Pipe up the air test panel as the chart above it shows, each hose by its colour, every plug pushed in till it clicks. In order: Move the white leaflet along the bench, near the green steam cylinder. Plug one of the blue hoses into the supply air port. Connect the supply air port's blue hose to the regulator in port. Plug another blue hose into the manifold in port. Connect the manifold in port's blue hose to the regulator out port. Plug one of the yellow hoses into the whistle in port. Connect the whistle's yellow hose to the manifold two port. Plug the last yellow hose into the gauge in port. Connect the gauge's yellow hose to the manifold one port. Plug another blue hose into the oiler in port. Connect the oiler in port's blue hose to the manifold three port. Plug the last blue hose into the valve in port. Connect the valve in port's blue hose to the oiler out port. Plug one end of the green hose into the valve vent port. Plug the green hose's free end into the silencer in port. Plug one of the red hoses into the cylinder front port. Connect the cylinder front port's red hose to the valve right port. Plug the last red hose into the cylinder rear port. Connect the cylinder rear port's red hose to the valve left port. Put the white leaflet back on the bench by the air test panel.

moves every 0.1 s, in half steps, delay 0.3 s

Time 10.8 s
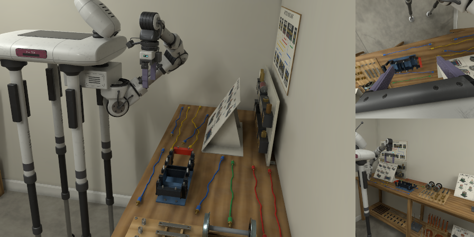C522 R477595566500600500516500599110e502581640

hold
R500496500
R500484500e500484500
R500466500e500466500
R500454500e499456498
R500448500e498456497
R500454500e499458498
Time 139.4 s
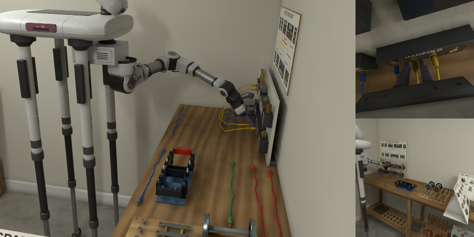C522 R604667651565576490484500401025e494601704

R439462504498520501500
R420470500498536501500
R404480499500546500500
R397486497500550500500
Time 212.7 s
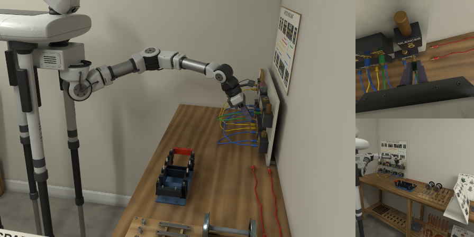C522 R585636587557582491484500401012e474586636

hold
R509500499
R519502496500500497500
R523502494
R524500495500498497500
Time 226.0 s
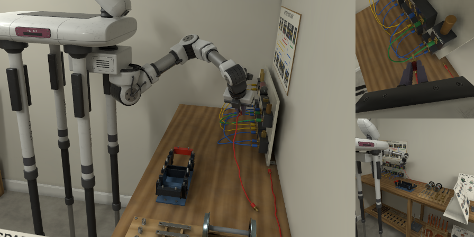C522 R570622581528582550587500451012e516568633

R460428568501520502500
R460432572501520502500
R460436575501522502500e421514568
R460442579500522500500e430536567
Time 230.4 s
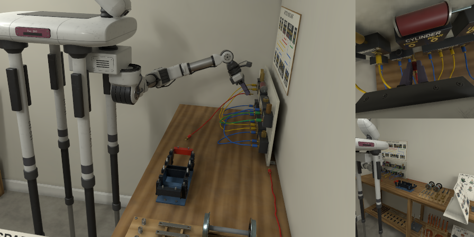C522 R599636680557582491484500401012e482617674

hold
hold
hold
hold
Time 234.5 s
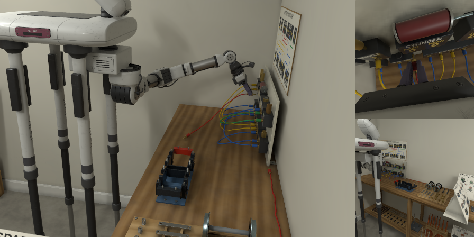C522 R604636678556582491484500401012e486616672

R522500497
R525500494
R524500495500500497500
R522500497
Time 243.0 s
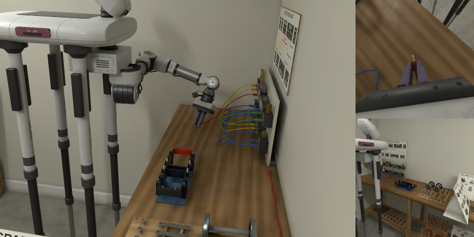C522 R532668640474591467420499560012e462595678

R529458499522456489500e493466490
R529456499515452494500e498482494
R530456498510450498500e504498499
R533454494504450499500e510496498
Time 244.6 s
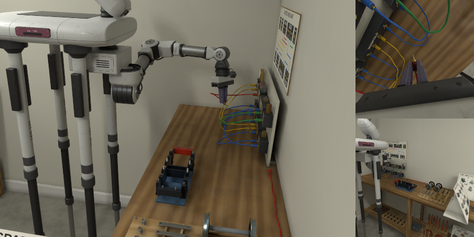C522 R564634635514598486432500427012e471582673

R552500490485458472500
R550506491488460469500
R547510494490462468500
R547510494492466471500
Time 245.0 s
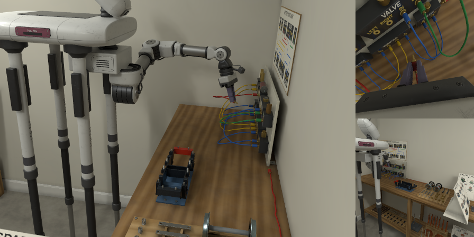C522 R575633633535592484459500409012e471583673

R547512494496478481500
R544512493498490490500
R534510493
R524506495
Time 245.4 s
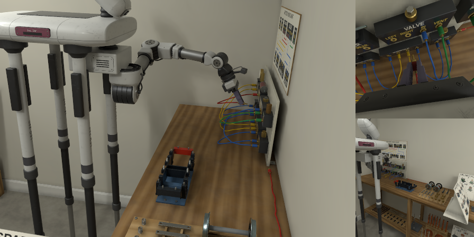C522 R586635632555583490482500402012e471583673

R513504498
hold
hold
hold
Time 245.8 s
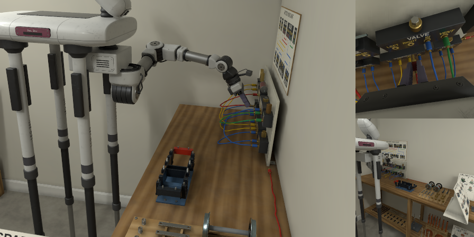C522 R591636631556582490483500401012e476584672

R510500498502498499500
R522502497
R528502495
R530502494500498500500
R527500496
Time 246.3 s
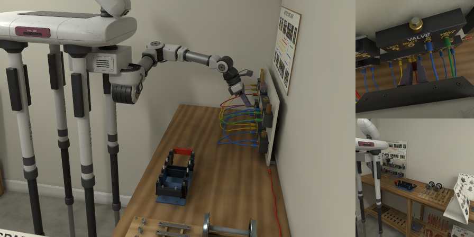C522 R593636631557582491484500401012e478584671

R522500497
R522500497
R528504498
R529504496
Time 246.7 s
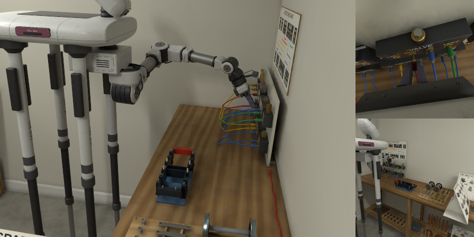C522 R599637630557582492485500401012e483585669

R529504496
R525504497
hold
R519504499
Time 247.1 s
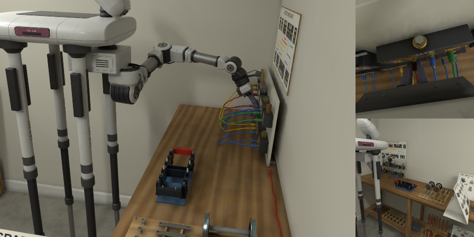C522 R602636629556583491485500401012e487585668

R514504500
R510504500
R506504501
hold
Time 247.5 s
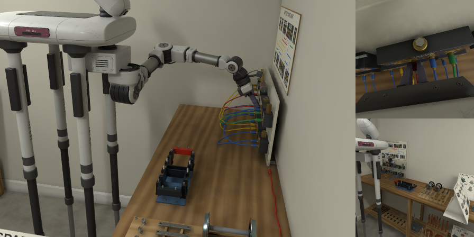C522 R602636629555583492485500401012e487585668

R504504499500500497500
hold
hold
R506504501500500500513
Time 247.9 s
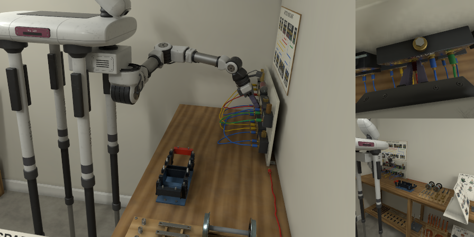C522 R602636629556582492485500401012e486585668

hold
hold
R502502499
R497496500
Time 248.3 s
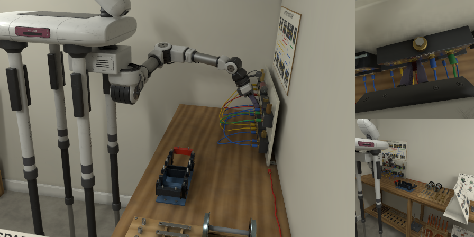C522 R602637629557582492485500401022e486585668

R491484501
R484474502
R476460500
R470454492500498500500e475488506
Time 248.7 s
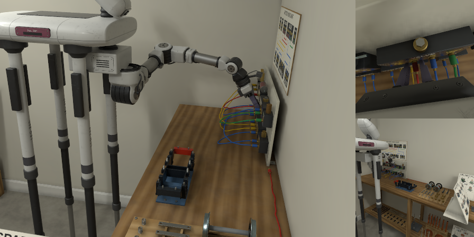C522 R602636629557582492485500401025e485585668

R467460464499490498500e488498504
R469472436499482498500e504504499
R471480413500478497500e524506493
R471484403499476496500e537498483
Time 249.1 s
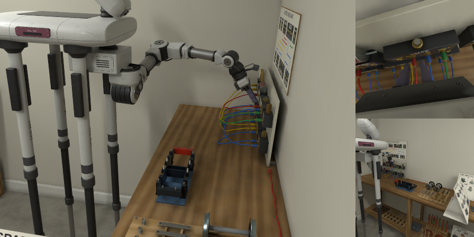C522 R595627626558581493488500401025e481582669

R471488400499476496500e549496475
R471490400499476496500e559498468
R474496401500476497500e573504458
R477498398502476496500e582502447
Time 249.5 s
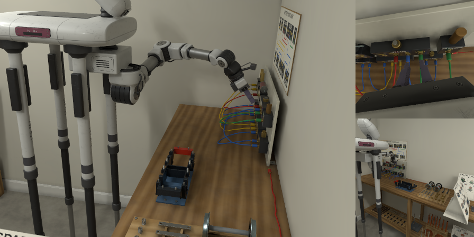C522 R589623606560580503505500400025e489582666

R479502397502474496500e579480432
R480508399499474496500e570456416
R486514400499476496500e569460407
R491522401500476497500
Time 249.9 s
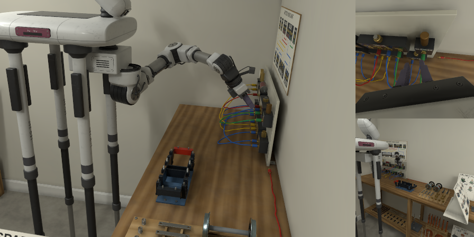C522 R584623585561578515524501403025e505581654

R499534405502476496500
R507544412502476496500
R515554421502476496500
R525564431502476496500
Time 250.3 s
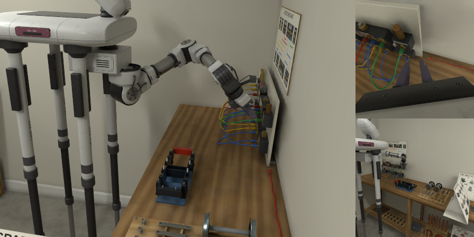C522 R582628564559576527541500409025e520575633

R535576449502476496500
R541584464502476496500
R548586481500476497500
R550586491500478497500
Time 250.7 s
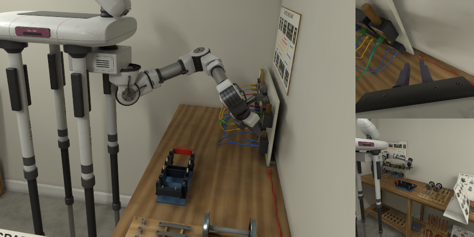C522 R587641549555574539558501418025e532583611

R540582498500482497500
R528574502500488497500
R514554502
R506536501
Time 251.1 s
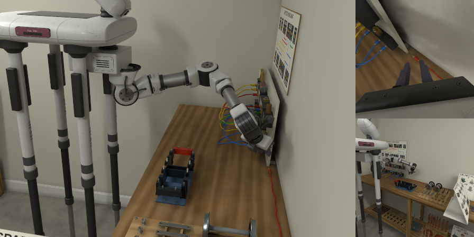C522 R597660546549572549571501429025e538595598

R500518500
R501508502
hold
hold
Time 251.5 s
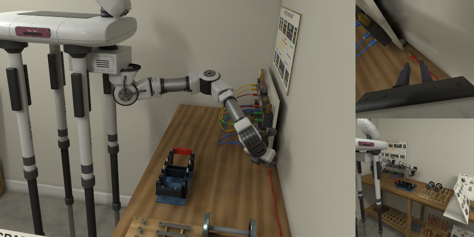C522 R599668546548572550572500431025e539601596

hold
R508516514500500500510
R519532531
R527544542500498500500
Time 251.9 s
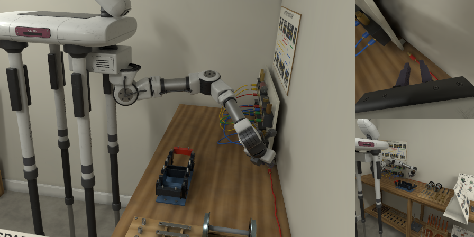C522 R599669546548572550572500431025e539601596

R528544544
R521542529
R510534515500500500500
R503524505
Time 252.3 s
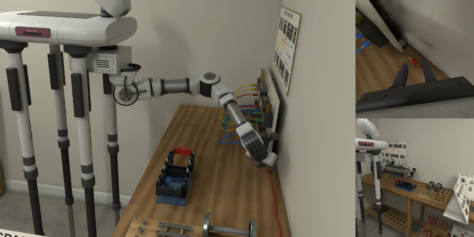C522 R604677554548572551573500431035e539605600

R501516502
hold
hold
R500508500498500501465
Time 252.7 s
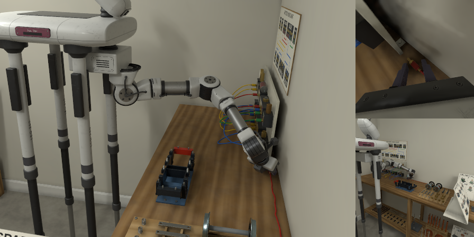C522 R605682556548571551573500432035e539608600

hold
hold
hold
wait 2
R501508502
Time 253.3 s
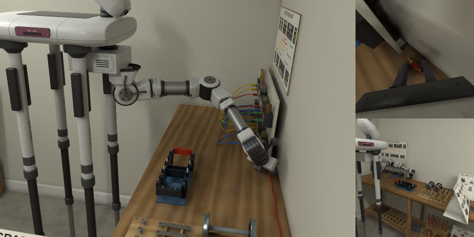C522 R605682556548571551573500432024e539608600

hold
hold
hold
hold
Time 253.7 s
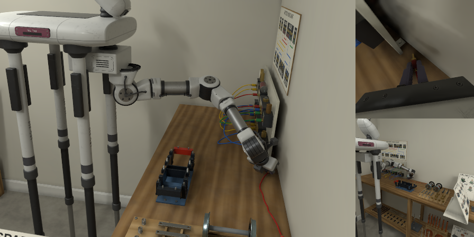C522 R605682556548571551573500432012e539608600

hold
hold
R501506502
R501494502
R501476502
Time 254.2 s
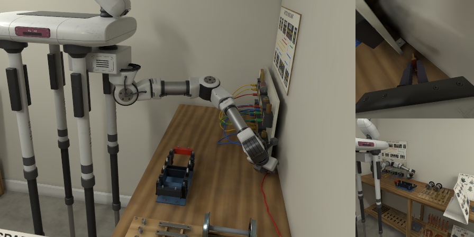C522 R605682556548572551573500432012e539608600

R493450505500502500500
R481434508
R464428518500506500500
R448430530500510500500
R442430539501512502500
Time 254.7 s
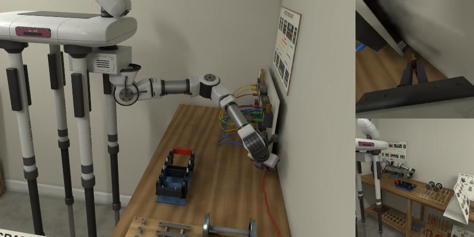C522 R604675557548572550572500431012e538602604

R440428543501514502500
R442430546501514502500
R444430549500512500500
R446432552501512502500e448462579
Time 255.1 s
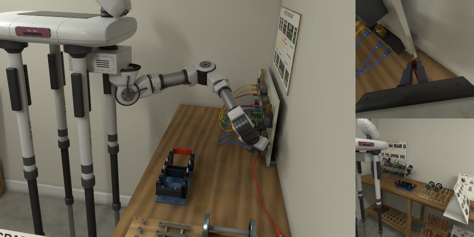C522 R593659563552572546566500425012e532589619

R450432555501512502500e446482582
R454434559500512500500e436480582
R455434564500512500500e431490586
R456434566501514502500e428506585
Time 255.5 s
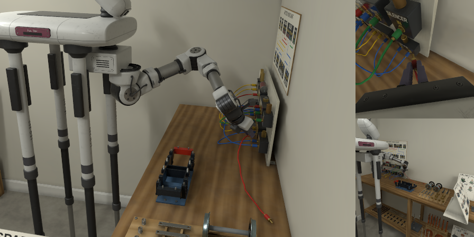C522 R581644574557572541558500419012e521581635

R460436568501514502500e420504581
R464438570500512500500
R466438573500512500500
R465440576500512500500
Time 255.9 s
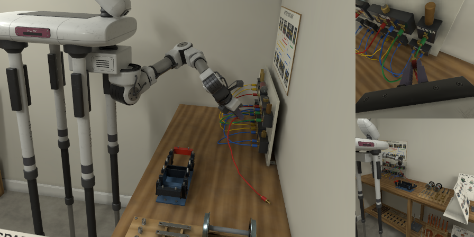C522 R570628589561572534548500413012e505580654

R468442576500512500500
R471444577500514500500
R473444580500514500500
R476446583500512500500
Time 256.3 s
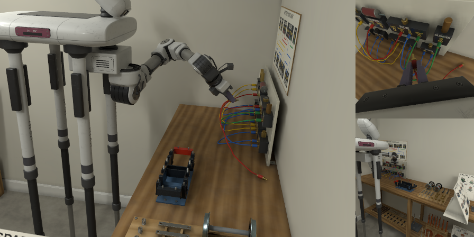C522 R563615605564572528540500408012e483581668

R478450587501512502500e406526527
R482454589501512502500e413526519
R485454589500514500500
R490458590500514500500
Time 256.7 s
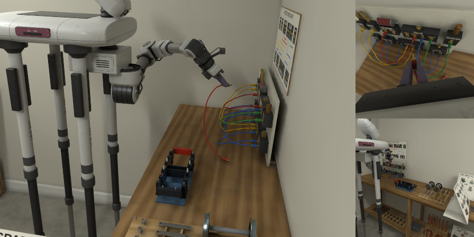C522 R558605621566572522532500405012e462587676

R495464594500512500500
R501472595500512500500
R506482596500512500500
R518494598502514499500
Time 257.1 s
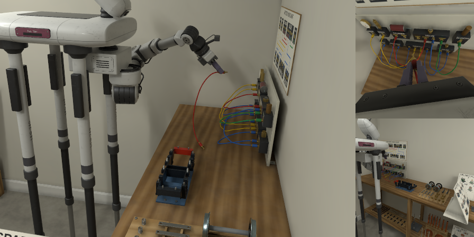C522 R555595640568572515522500402012e449594679

R530508594502514499500
R544530577502512499500
R553548558501512502500
R561562538501514502500
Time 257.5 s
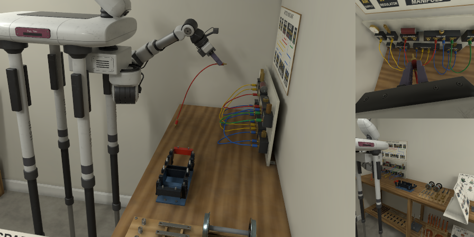C522 R557592661569572508511500401012e447602680

R565574523502514499500
R564580504502514499500
R562582488500514500500
R561582479500512500500
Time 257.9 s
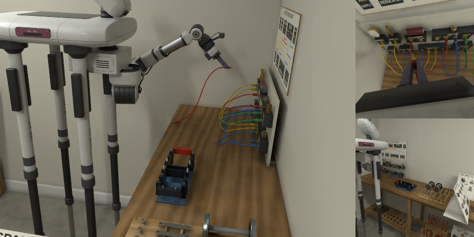C522 R569603672569572501501500400012e454611680

R559582473500512500500
R557578470500512500500
R554570469502512499500
R552552476502508499500
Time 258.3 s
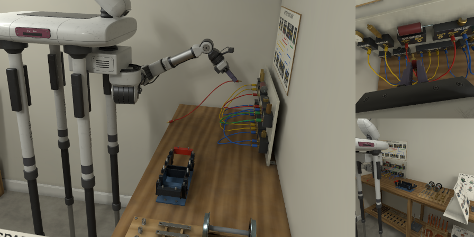C522 R584623670569572493490500401012e463620679

R546534485500504500500
R535518490
R524508493
R513502498
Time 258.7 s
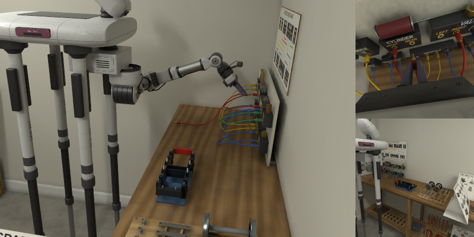C522 R594634665568572489484501401012e472625677

R507500500
hold
hold
hold
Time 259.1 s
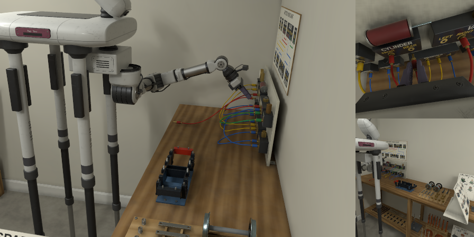C522 R599636664568572489484500401012e475625676

hold
hold
hold
R507498500499502498500
